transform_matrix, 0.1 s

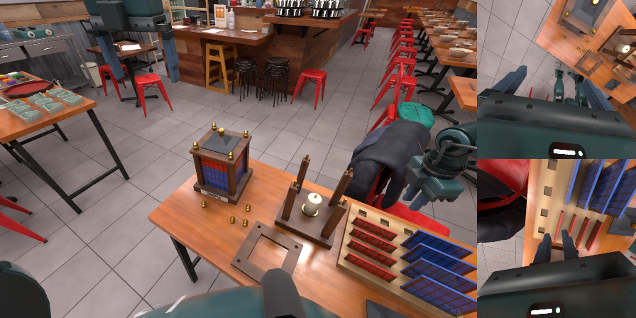R 511 -396 198, 1 -9 -100, -100 -8 0, 22. L 476 263 510, 0 0 -100, 0 -100 0, 110. Base. Camera 112 14 641, 74 13 -66, 17 -99 0
right matrix: 0.081 -0.997 0.011 0.511 -0.993 -0.082 -0.089 -0.396 0.090 -0.004 -0.996 0.198; gripper: 0.022
left matrix: 1.000 0.001 0.000 0.476 0.001 -1.000 -0.001 0.263 0.000 0.001 -1.000 0.510; gripper: 0.110
base: 0.000 0.000 0.000

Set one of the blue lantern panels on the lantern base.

right matrix: -0.084 -0.996 -0.006 0.493 -0.994 0.084 -0.064 -0.432 0.065 0.001 -0.998 0.182
